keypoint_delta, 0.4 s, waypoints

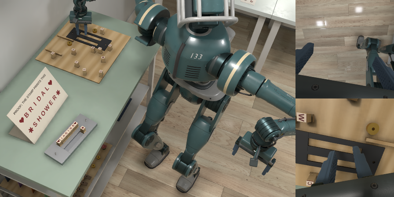R -286 1379 1500, -3 100 -8, -100 -3 -3, 30. L 417 1154 625, 0 100 0, -78 0 63, 110. Base. Camera 1456, 4 79 61, 100 -5 0

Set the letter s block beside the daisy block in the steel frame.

R484511612506499520507502513 L500500500 B500500500
